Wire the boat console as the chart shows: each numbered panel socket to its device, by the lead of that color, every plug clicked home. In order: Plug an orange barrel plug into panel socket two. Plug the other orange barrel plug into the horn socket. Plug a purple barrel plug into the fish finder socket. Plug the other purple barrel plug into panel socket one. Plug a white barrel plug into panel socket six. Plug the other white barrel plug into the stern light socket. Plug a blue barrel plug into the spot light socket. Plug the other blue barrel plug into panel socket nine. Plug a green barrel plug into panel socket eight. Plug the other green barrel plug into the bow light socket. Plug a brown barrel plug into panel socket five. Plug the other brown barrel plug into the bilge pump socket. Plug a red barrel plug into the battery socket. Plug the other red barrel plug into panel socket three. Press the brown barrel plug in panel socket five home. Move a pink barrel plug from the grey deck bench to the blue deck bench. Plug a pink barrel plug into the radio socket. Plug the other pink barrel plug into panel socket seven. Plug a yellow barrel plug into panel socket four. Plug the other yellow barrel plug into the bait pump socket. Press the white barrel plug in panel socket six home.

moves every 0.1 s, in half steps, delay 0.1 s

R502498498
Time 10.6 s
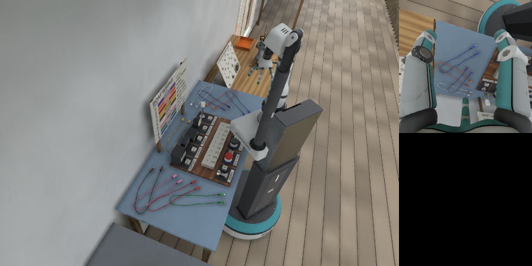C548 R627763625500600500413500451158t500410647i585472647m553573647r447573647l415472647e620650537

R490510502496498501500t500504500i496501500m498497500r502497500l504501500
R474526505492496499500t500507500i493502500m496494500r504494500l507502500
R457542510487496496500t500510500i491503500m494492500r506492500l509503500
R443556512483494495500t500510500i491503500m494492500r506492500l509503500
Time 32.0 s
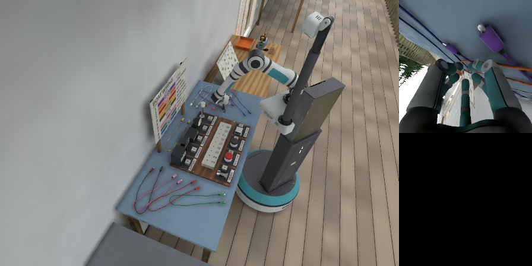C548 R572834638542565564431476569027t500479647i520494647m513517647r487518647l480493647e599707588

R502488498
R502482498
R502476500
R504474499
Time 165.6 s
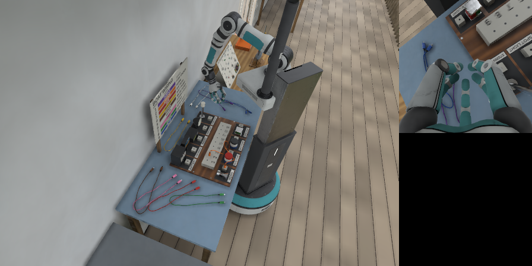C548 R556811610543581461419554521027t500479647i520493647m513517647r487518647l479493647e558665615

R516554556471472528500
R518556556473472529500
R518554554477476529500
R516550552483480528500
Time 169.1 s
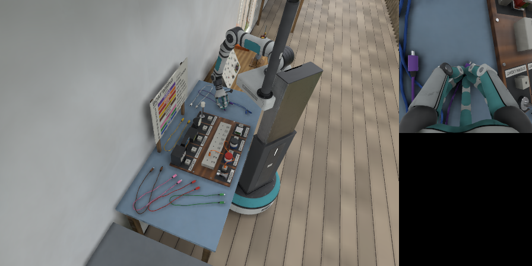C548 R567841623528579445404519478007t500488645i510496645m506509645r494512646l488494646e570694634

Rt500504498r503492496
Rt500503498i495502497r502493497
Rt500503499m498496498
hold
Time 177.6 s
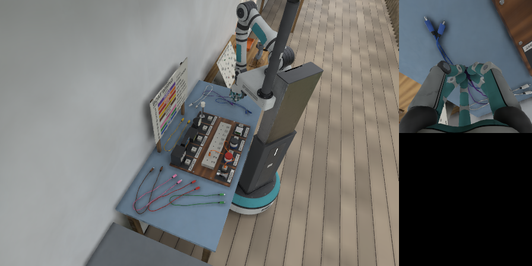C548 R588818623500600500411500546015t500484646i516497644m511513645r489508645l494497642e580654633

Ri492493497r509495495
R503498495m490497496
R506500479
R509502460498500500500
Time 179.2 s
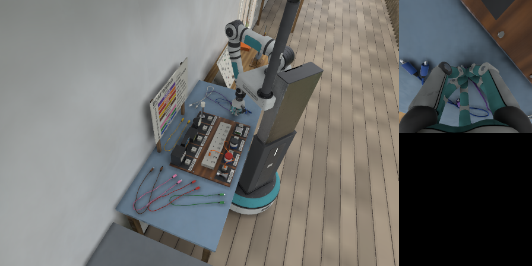C548 R590841606500600500417500556010t500490642i509498641m512509644r489509646l498501639e567682631

Rt500499500i499500499m494497496r508494494l498497501
Rt500490503i508496503m500505500r501504498l486493505
Rt500483505i515494506m504511503r496511501l478491508
Rt500485504i516494506m505512503r495512501l478492507
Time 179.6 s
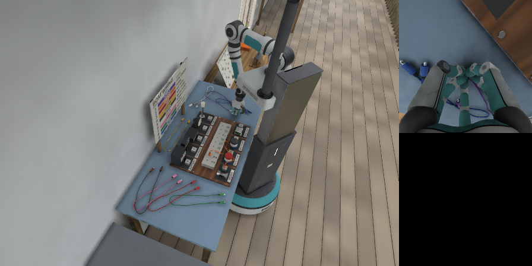C548 R590841607500600500417500556015t500487642i512496642m512512644r488511645l495499638e567683631

R502508500t500484505m504510503r495511502l478493508
Rt500494502i504498501m502505501l492497502
Rt500498501i502499501r499502501l498499501
hold
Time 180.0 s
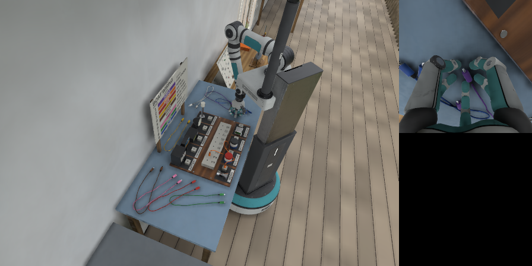C548 R590842607500600500417500556040t500472646i525492646m516523646r483523646l474492646e567684631

Rm500499500r501499500
Rl501500500
Rr501499500
R502498500
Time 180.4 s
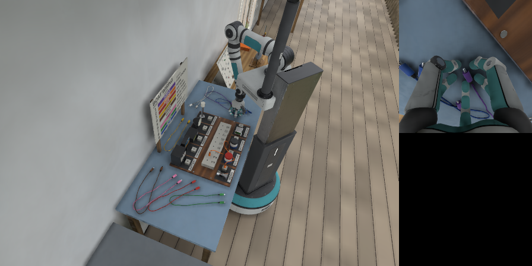C548 R590842607500600500417500556039t500472647i525492647m516522647r484522647l474492647e567684631

R502494500t500501500
R502488500
R502482500
R502474500
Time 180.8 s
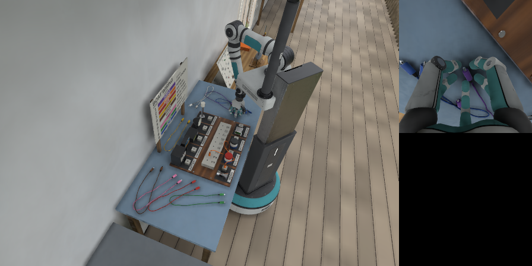C548 R590840607500600500417500556038t500473647i526491647m516522646r484522647l474492647e567682631

R502464500
R502456500
R502450500
R504452499
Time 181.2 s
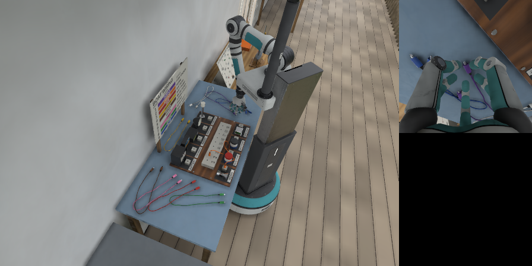C548 R590832607500600500417500556038t500473647i526491647m516522646r484522647l474492647e567675631

R504470499
R502490500
hold
hold
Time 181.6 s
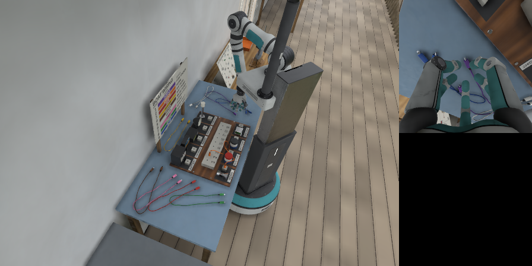C548 R590827607500600500417500556038t500473647i526491647m516522646r484522647l474492647e569668630

R492500510490482492500t500502500i498501500m499499500r501498500l502501500
R483500519481464485500t500505500i495502500m497496500r503496500l505502500
R480500522476458482500
R483502519474458482500t500503499i495502498m497497498r503496498l505501498
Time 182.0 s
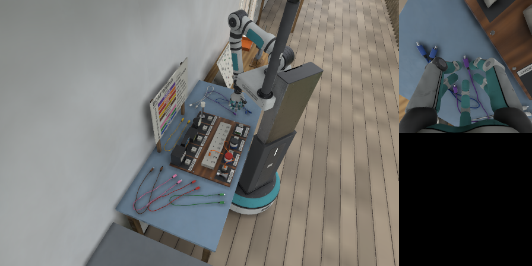C548 R588827609508599492409511540032t500477647i523493647m515520647r486520647l477493647e569666629

R483500517471460485500t500512494i483505491m490486492r510486491l517505491
R485500517469462487500t500501499i498501499m499499499r501498499l502500499
R485502517465464488500t500506497i492503496m495493496r505493496l508503496
R486502515464466490500t500494503i508497504m504506504r495506504l492498504
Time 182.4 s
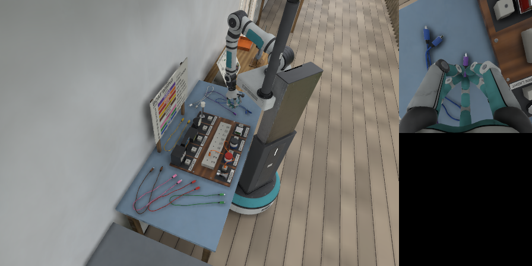C548 R584828613526592472404528503015t500483644i514496643m509513643r491512643l486495643e569668630

R486504515464466492500l493498504
R487506517462468493500t500495503
R487510517460470495500r498503502
R488514514459472497500i501500501
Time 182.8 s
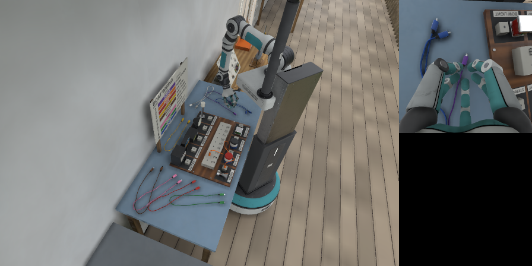C548 R581829616538582457408530475026t500479646i520493646m512517646r488516646l480494646e568675631

R492522510465478498500
R495528505475484498500
R500518502486492501500
hold
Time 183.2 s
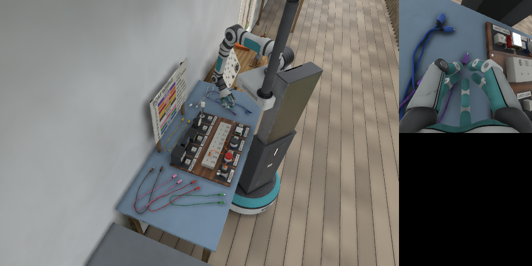C548 R579834618547569445414522454027t500478647i520493647m512517646r487517647l480493647e568692633

hold
hold
hold
hold
R514504485500496500500
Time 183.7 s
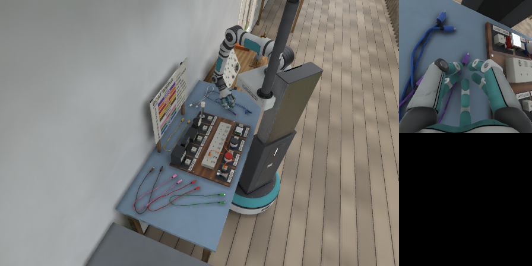C548 R579834618547569445414522454027t500478647i520493647m512517646r487517647l480493647e568692633

R528510473500492500500
R533516468502492500500
R529518470
R521520480500500500500
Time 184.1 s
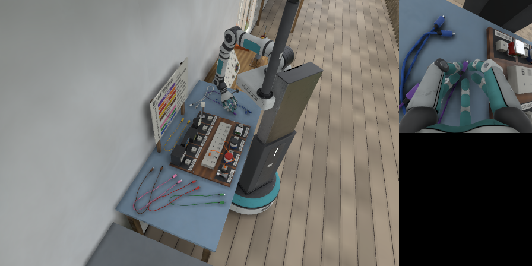C548 R584836612550569448416523451027t500478647i520493647m512517646r487517647l480493647e567692632

R510518490t500502500i498501500m500499500r501498500l502501500
R506514497t500506500i495502500m497496500r503496500l505502500
R502508500i495502500m495494501r503496500
R502504500t500506500i494502500m497496500r503496500l505502500
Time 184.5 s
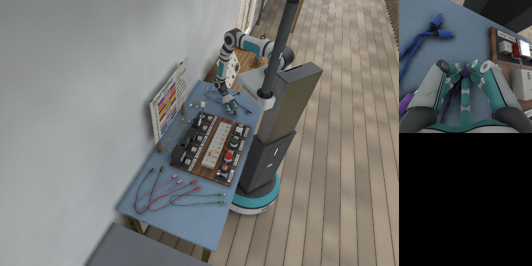C548 R586840611549569447416523451021t500482647i518494647m511515647r489515647l483494647e567696632

R502502500t500505500i494502500m497496500r499500500l500501500
Rt500501499i497501499m498497499r501498499l502501499
R502500500t500505497i493502496m495493496r504492496l508504496
Rt500506497i492502495m494492495r505490496l510504496
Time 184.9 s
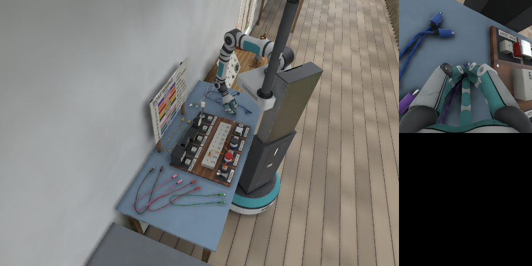C548 R586841611549569447416523451012t500487646i512496647m508511647r492514646l486494646e567697632

R500498502i493502496l509504496
Rt500502499i496501498m497496498r502494497l505504497
Rt500504498i494502497m496495497r503493496l507504496
hold
hold
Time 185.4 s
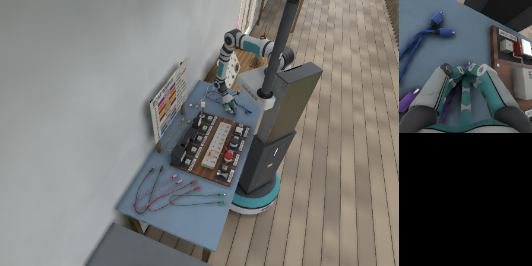C548 R586841611549569447416523451007t500489645i510497645m506508645r494512646l488494646e567697632

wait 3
R504498499
hold
Rr504492496
R502498500
hold
hold
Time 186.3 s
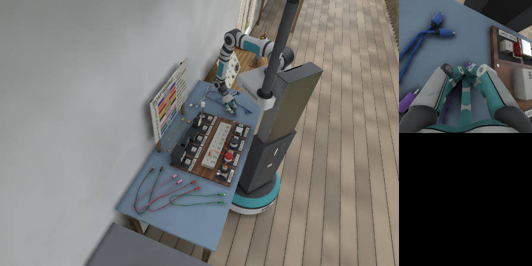C548 R586841611549569447416523451006t500489645i510497645m506508645r494511646l488494646e567697632

R502496500
R502492500
R502486500
R502484498500496502500
R497484492502476510500
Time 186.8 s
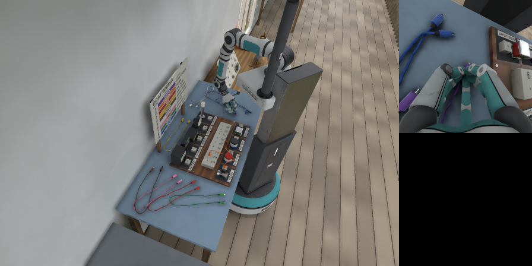C548 R586839611549569447416523451006t500489645i510497645m506508645r494511646l488494646e567695632

R491484485506452519500
R490484479504442524500
R492486481502442524500
R497488484499444527500
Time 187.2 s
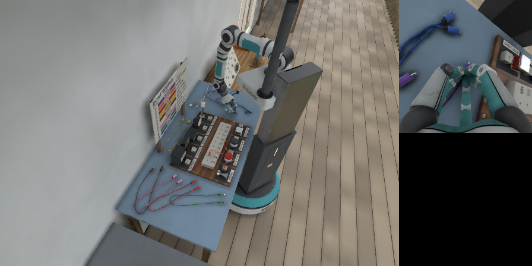C548 R584836609554577465432515428006t500489645i510497645m506508645r494511646l488494646e560687624

R499488486497446529500
R502488487494446532500l507505496
R504488489490448534500
R507488493489454539500
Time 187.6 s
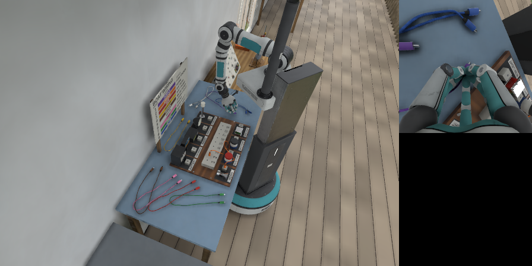C548 R583834606546587484466501406006t500489645i510497645m506508645r494511646l488494646e555678616

R510488498486460543500m497495497r503493496
R515490505485470550500
R518494509485478554500
R520496509488490555500
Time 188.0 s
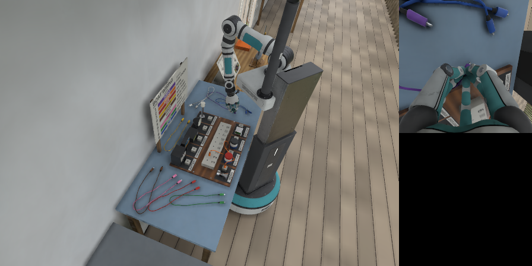C548 R584832606520597485499485401006t500489645i510496645m506508645r494511646l489494646e562671624

R518498509489500553500
R520500509493508550500
R521504506495514550500
R521506504498518547500
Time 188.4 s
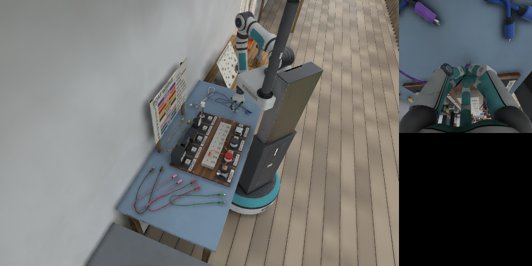C548 R586832608482596478509479403006t500489645i510496645m506508645r494511646l489494646e586674644

R521506502502522544500m496495497r503492496
R520508500504526544500
R514506497502520532500
R508502497501510514500m496494496
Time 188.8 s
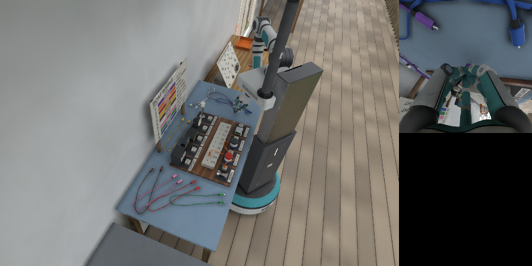C548 R589833609447583484500481402006t500489645i510496645m506508646r494511646l489494646e618687656

Rm497495497r503493496
hold
R500500500
hold
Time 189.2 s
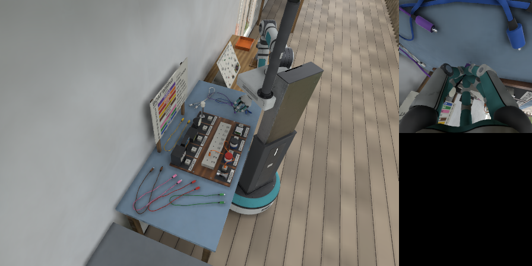C548 R590834609441580487497481402006t500489646i510496645m505508645r494511646l489494646e625690657

hold
R502500500
hold
hold
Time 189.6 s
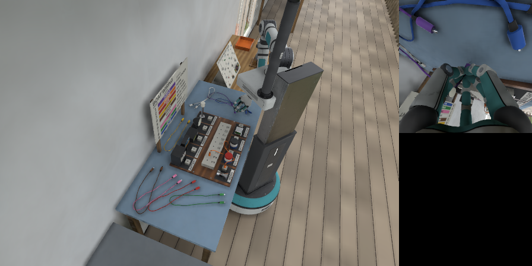C548 R590834609441580487497481402006t500489646i510496645m505508645r494511646l489494646e625690657

R502500498
R504508497499500504500
R508516499i495502497l506504496
R512516500502500498500t500503498m498496497
R514510501504500489500r502494497l506504497
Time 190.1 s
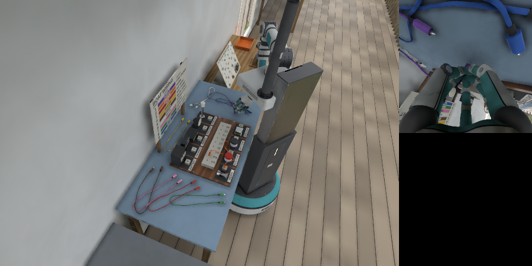C548 R590836609440579486497481402006t500489646i510496645m505508645r494511646l489494646e628693657

R512504500506500475500t500503499i496502498m499496498
R508502501508500464500
R500500498509500458500i496501498l508504496
R495498495510500455500
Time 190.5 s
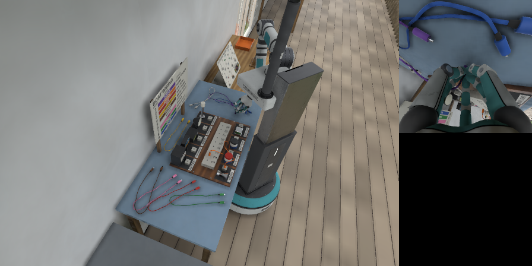C548 R593836610456589490494486401007t500490646i510497646m504508645r492513647l487494647e610686655

R491498496510498455500
R491498496510498455500
R491498496510500455500
R491500496511500457500
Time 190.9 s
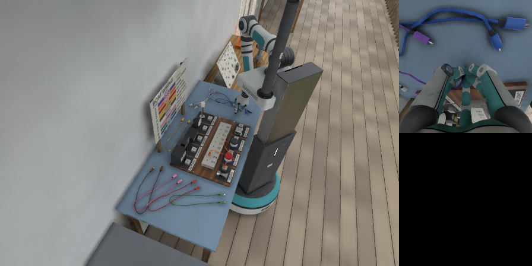C548 R592835609487599497492496400006t500489646i510497646m505507645r493513647l488493647e578677640

R491500496508500464500
R495500497507500470500
R498502498506500475500
R497502496505500481500
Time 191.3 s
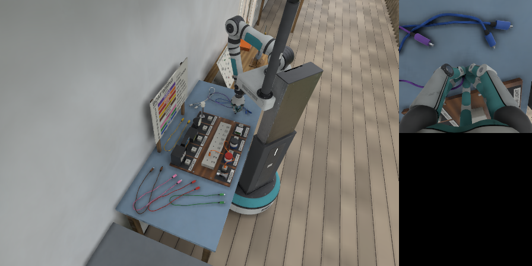C548 R591834609509600502492503400006t500489646i511496646m505507645r494513647l488493647e565675628

R499502494502500498500m498497498
R501504496496500513500
R504504497495500517500
hold
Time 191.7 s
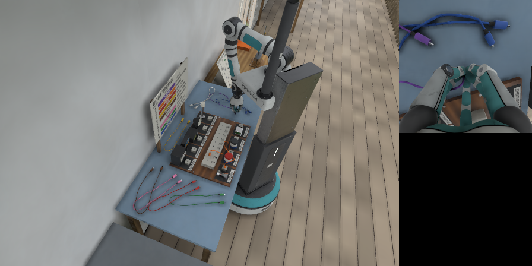C548 R590835609511599503492504400006t500489646i511496646m505507645r494513646l488493647e563674625

hold
hold
hold
hold
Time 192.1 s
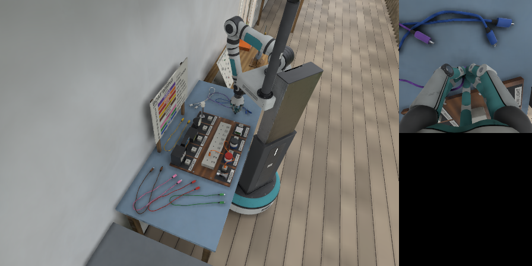C548 R590835609507600502492502400006t500489646i511496646m505507645r494513646l488493647e564675627

Rt500504498i493502497m497496498r503491496l507505496
hold
Rt500505498i492503496m497495497r504490495l509506495
Rt500506497i491503494m496494495r505489494l510506494
